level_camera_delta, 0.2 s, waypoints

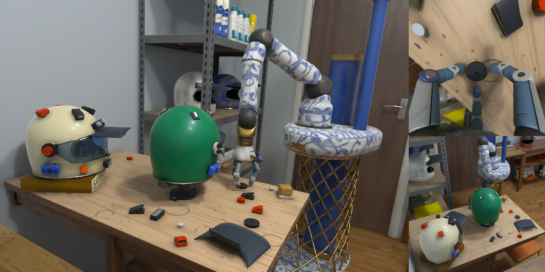R 170 404 1069, 0 100 0, -100 0 0, 54, tips 0 -35 147, 30 18 146, -31 18 147. Base. Camera 429, 1 21 98, 100 -5 0

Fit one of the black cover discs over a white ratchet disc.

R500510500499499500501t500501500i499500500m500500500 B500500500
